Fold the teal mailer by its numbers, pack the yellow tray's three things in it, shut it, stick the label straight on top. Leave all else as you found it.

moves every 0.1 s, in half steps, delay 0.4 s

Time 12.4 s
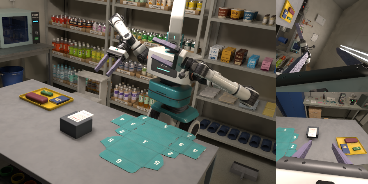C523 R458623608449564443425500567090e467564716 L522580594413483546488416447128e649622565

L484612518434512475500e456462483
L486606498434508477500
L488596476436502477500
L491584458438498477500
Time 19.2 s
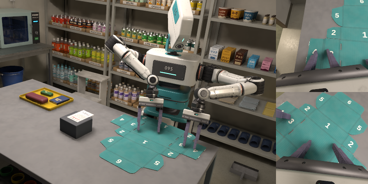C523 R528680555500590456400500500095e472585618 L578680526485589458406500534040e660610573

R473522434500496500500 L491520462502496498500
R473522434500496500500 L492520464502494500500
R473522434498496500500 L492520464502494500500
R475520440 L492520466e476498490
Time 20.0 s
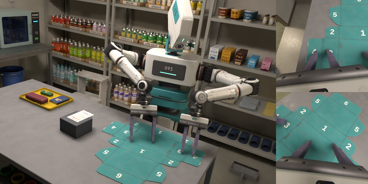C523 R520680532503590456400500493095e472593614 L574680514488590457404500527040e652610568

hold
hold
hold
R494496494 L500492496
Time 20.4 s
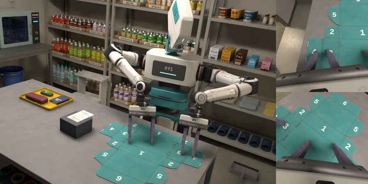C523 R519680529503590456400500493095e472595613 L573680512488589457403500526040e650609568

R494476494500504500500 L496472502504500500493
R494472496494516500500 L480468536512506504500
R496482502488526500500 L463482575520510508487
R494496502488528502500e522472500 L459500589526512508500
R492502500488528502500 L455504591528514510493
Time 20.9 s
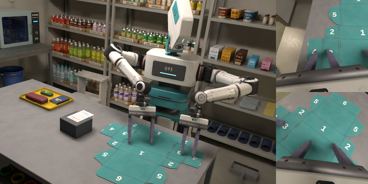C523 R518679528502590456400500494095e472594614 L573678512489590458403500526040e650608568

R494510500490526502500 L455502593526514510500
R496522502492520500500 L457500593526512510493
R496532502496512500500 L455500593528512510500
R498536502 L455500591528512508495e488504494
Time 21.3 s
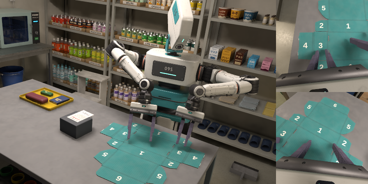C523 R516677529492586449401500515095e476588614 L565676530480595476407488534020e650608568

R500528502 L457500591526512508500e486502494
L457502589526514510494
L457502589528514510500
L459500581526512508500
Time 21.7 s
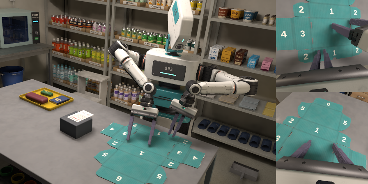C523 R516680529487583446403500524095e478589613 L556676549472596494411476538006e649609567

L475500550516508506500
L492500516
hold
hold
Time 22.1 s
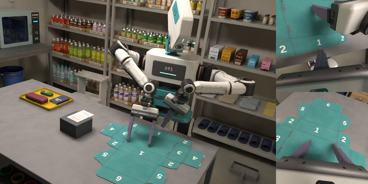C523 R516680529486583445403500524095e479589613 L546676571466592518417462541000e644612565

hold
hold
hold
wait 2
L498504494
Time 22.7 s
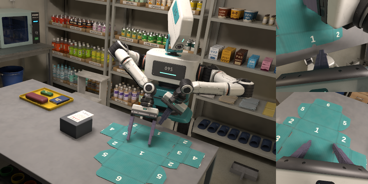C523 R516680529486583445403500524095e479589613 L545675573465591520418460541000e644612565

hold
L498504496502500500500
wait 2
L498512494
L498524492
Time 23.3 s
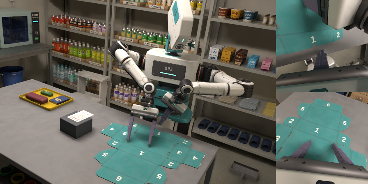C523 R516680529486583445403500524095e479589613 L545676573465591521418459541000e643613565

L498530490
L496526488
L492516482
L488508476500500498500
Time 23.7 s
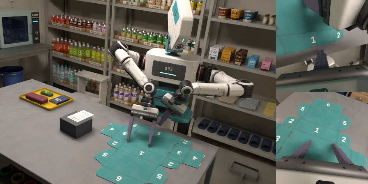C523 R516680529486583445403500524095e479589613 L545677573465591521418459541000e643613565

hold
L494502488
L494496488
L494490488
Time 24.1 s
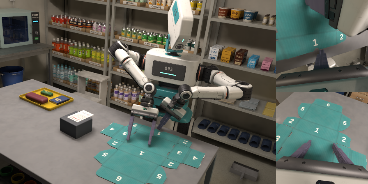C523 R516680529486583445403500524095e479589613 L544681570466591521418460540000e641616564

R500528502 L494486490494498504500
L494484490490496506500
L494484488486492508500
L492484488482490510500
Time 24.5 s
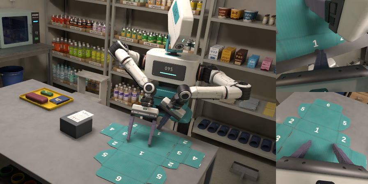C523 R516680529486582445403500524095e479589613 L544681569467592522418460540000e640615564

L492482486476490514500
L492480484474488516500
L492480482472486514500
L492482482472486514500e518484508
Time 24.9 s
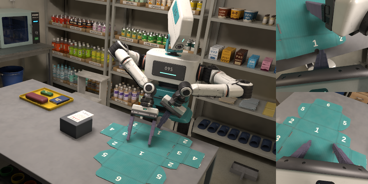C523 R516680529486583445403500524095e479589613 L543678569463592514417460540000e643614565

L490482480472486516500e516486508
L490482478472486516500
L488482474472486514500
L486480470472488514500
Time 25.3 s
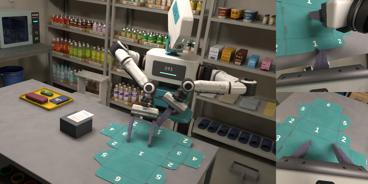C523 R516680528486582445403500525095e479590612 L543675567454589493417461540000e648611567

L484484466472488514500
L484488464476488514500
L483494462482490510500
L483502460486492508500
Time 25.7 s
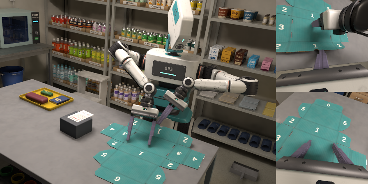C523 R516680528486582445403500525095e479590612 L541671564448580472417460540000e650610568

L488508470
L494514484
hold
hold
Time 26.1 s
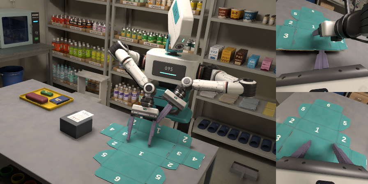C523 R516680528486582445403500525095e479590612 L538667559444569455418460541000e647612566

L510512514e500494502
L524508534
L538506527504500498500
L550506515506504498500
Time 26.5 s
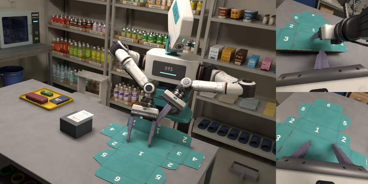C523 R516680528486582445403500525095e479590612 L537667557443567453418460541000e647613566

L556512501506504496500
L554516491506504496500
L542528485506504498500e557506537
L526536478504504498500
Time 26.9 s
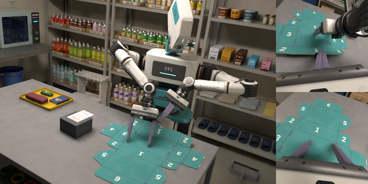C523 R516680528486582445403500525095e479590613 L543668562444569454418460541000e650612567

L502522464
L483502452
L471488438498496500500
L465486430496496502500
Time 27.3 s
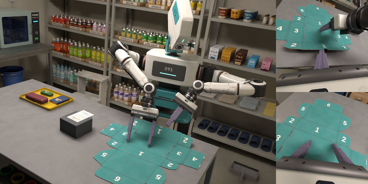C523 R516680528486582445403500525095e479590613 L554672561443571459419459542000e665614575

L465496430500498500500e464488478
L467512432508500496500
L471528438516504490500
L475532446522508488500
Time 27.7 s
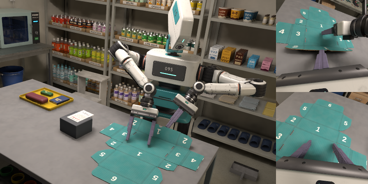C523 R515680528485582445403500525095e479590613 L551668551443570457419460543000e663613575

L475518454516508494500
L480520466510506496500
L486524476508504496500
L490526482506502496500
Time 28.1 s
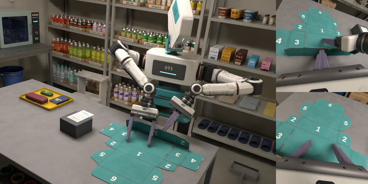C523 R515680528485582445403500525095e479589612 L544670538445577466418460542000e655610570

L494524486
L494520488502500498500
hold
hold
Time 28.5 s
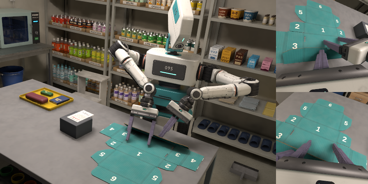C523 R515680528485582445403500526095e479589612 L542674534446580474419459542000e651611568

hold
hold
L498516490
L498518490
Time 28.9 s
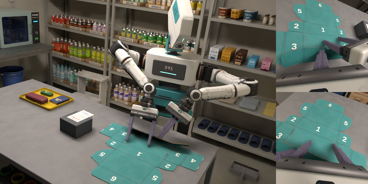C523 R515680528485582445403500525095e479589612 L542674534446581475419459542000e650611567

L498518492
hold
hold
hold
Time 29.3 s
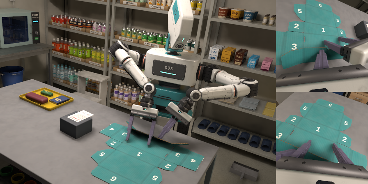C523 R515680528485582445403500525095e479589612 L541675534446580474419459542000e650611567

hold
hold
hold
hold
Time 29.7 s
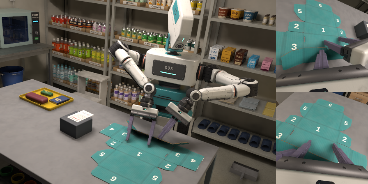C523 R515680528485582445403500525095e479589612 L541675534446580474419459542000e650612567

hold
hold
hold
hold
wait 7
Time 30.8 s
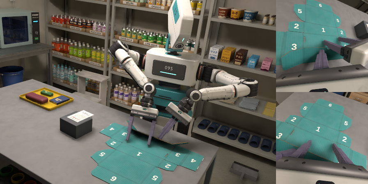C523 R515680528485582445403500525095e479589612 L541675534446580474419459542000e650612567

hold
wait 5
L502510494
L512492492500500494500
L524468490498500490500e508470508
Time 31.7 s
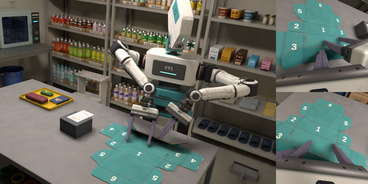C523 R515680528485582445403500525095e479589612 L541675534446580474419459542000e650612567

L532452486498498490500
L530448492498500490500
L530446494496500490500
L528450494498500492500
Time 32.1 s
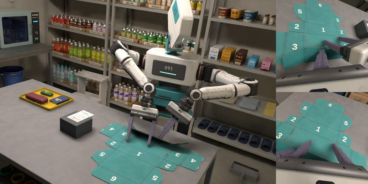C523 R515680528485582445403500526095e479589612 L544672533449582474418462542000e651609568

L516470496500500494500
hold
hold
hold
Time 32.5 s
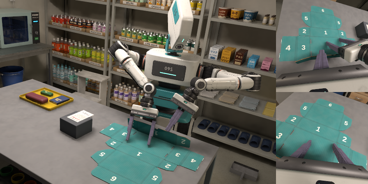C523 R515680528485582445403500525095e479589612 L551660532454584472415468543000e654603571

hold
hold
hold
R504512506506498498500
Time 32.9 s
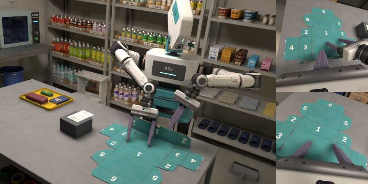C523 R515680528485582445403500525095e479589612 L551658532455585472415470543000e653602571

R502500504506500498500
R496496496504504498500
R492500488502508498500
R494514490502506500500
R496526496
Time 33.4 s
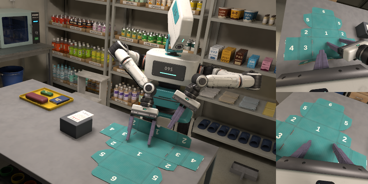C523 R516680528486583446403500526095e479589613 L551659532455585472415470543000e653602571

R498526500
R498528500
Re504506496
hold
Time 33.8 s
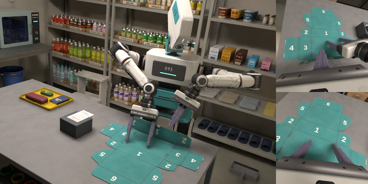C523 R514680527484583447405500530095e480591612 L551658532455585472415470543000e653602571

hold
L504502536494498510500
L507500576490498518500
L509500592488498520500
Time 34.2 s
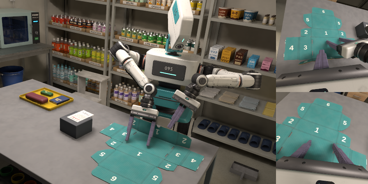C523 R514680527483583447405500530095e480590612 L551658532455585472415470543000e653602571

L507508586488496518500
L507540566492498514500e536524520
L505568540498500508500
L494568500
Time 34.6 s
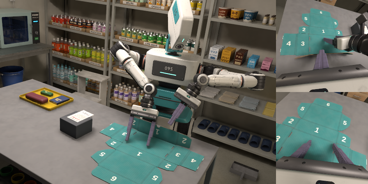C523 R514680527483583447405500530095e480590612 L553658543449579467417465544000e660604574

L480552466500500500500
L473522448498498502500
L471494446496498502500
L473486446498500500500e472484484
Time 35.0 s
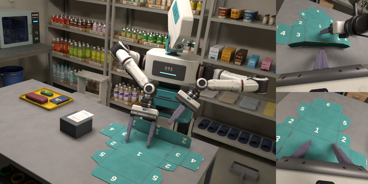C523 R514680527483583447405500530095e480590612 L554667556442572462420460545000e667609578

L473490448504502498500
L473500448512504494500
L475510450518508490500
L479516458516508492500
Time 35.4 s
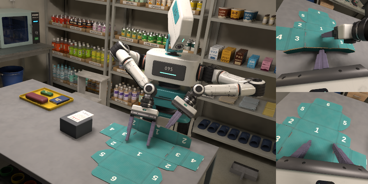C523 R514680527483583447405500530095e480590612 L548670546442571460420460545000e662612574

L484522470510506494500
L490530482508504496500
L492530488508504496500
L494526492
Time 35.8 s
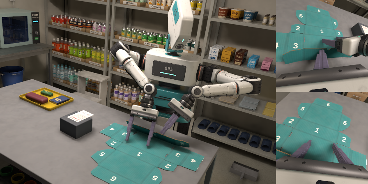C523 R514680527483583447405500530095e480590612 L542671535444578471420460544000e653608569

hold
hold
hold
hold
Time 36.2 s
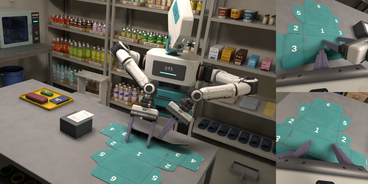C523 R514680527483583447405500530095e481590611 L541673533445580476420459545000e649610568

L498518496
hold
hold
hold
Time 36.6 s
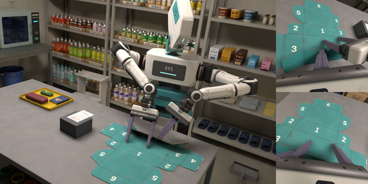C523 R514680527483583447405500530095e481590611 L541674532446580476420459545000e649610567

hold
hold
hold
hold
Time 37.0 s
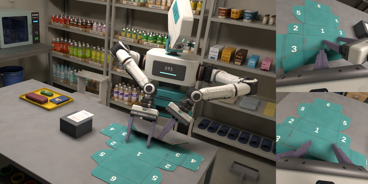C523 R514680527483583447405500530095e481590611 L541674532445580476420459545000e649610567

hold
hold
hold
hold
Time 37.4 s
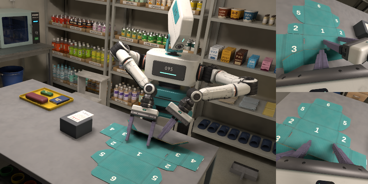C523 R514680527483583447405500530095e481590611 L541674532445580476420459545000e649610567

hold
hold
hold
hold
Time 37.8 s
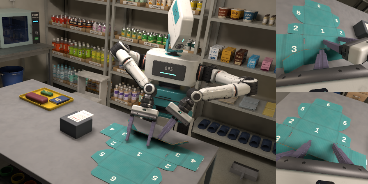C523 R514680527483583447405500530095e481590611 L541674532445580476420459545000e649610567

hold
hold
hold
hold
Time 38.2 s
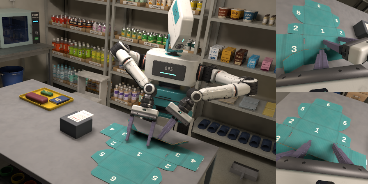C523 R514680527483583447405500530095e481590611 L541674532445580476420459545000e649610567

L500512496
L510494494500500494500
L522472490498500490500e506476506
L528456486498500490500e512468510
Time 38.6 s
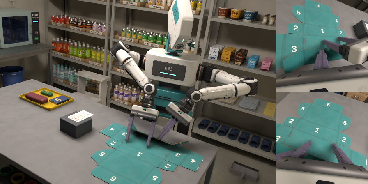C523 R514680527483583447405500530095e481590611 L541674532445580476420459545000e649610567

L528452486498500492500
L528452488498500490500
L526454490496500490500
L516474494
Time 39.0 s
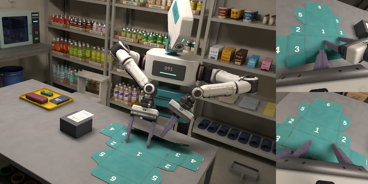C523 R514680527483583447405500530095e481590611 L545668531449583475419464546000e650606569

L506494496
hold
hold
hold
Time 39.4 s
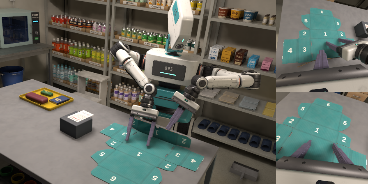C523 R514680527483583447405500530095e481590611 L550658530454585473417470546000e652601570

hold
hold
hold
L513510452496500492500
L527514406492500484500
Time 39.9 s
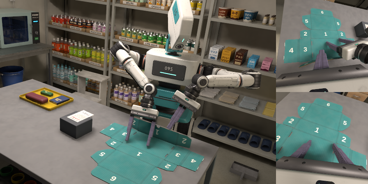C523 R514680527483583447405500530095e481590611 L550658530454585473417470546000e652601570

L534516390490500480500
L531518392490502480500
L529522396490500480500e454498485
L527526400488500484500
L519536412488500488500
